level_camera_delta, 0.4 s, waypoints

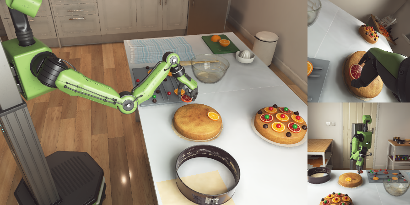R 164 808 1107, -9 100 -2, 96 9 -26, 36, tips 15 11 125, 16 81 126, 6 43 70, -10 41 61. Base. Camera 907, 0 61 80, 100 0 0

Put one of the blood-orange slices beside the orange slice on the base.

R559500378507554501496t499502500i499498500m500500500r500500501 B500500500
